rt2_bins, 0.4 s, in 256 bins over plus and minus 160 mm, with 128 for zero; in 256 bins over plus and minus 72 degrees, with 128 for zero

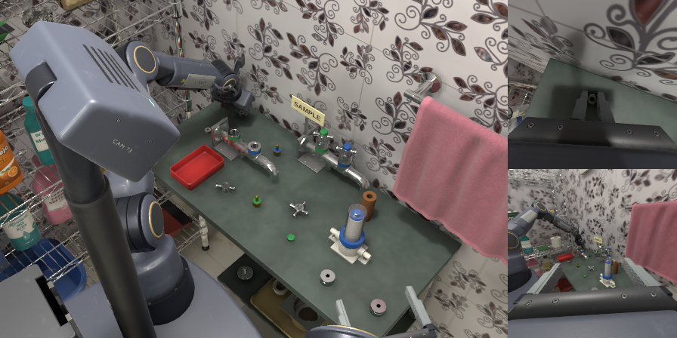R 310 -208 294, 45 89 -7, 89 -44 6, 110. L 578 553 25, 42 19 -89, 41 -91 0, 16. Base. Camera -113 -440 1123, 39 53 -75, 80 -60 0

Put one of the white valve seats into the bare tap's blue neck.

0 128 128 128 128 128 128 0 105 83 170 128 128 126 221 128 128 128
